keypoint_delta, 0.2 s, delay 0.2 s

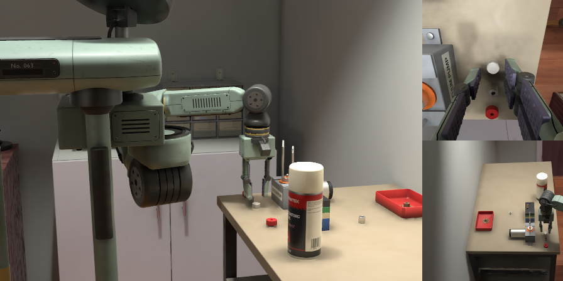R 117 438 1489, 0 100 0, -98 0 -21, 33. Base. Camera 486, 0 20 98, 100 1 0

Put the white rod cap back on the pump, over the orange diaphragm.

R500525500500501500500501500
